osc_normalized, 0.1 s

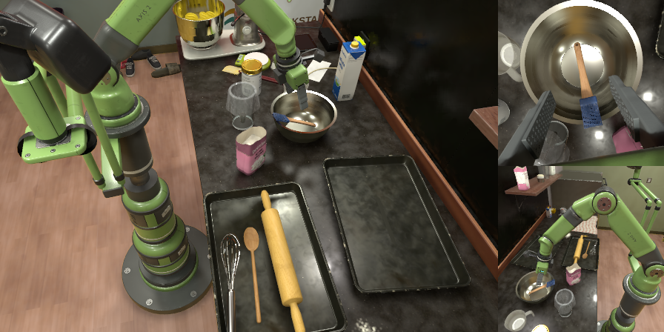R 499 -42 909, 28 4 -96, 15 -99 0, 70. Camera 122 -817 1591, 19 63 -76, 96 -28 1

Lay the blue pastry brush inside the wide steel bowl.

[-0.002, 0.001, 0.027, 0.003, -0.036, -0.001, -0.35]
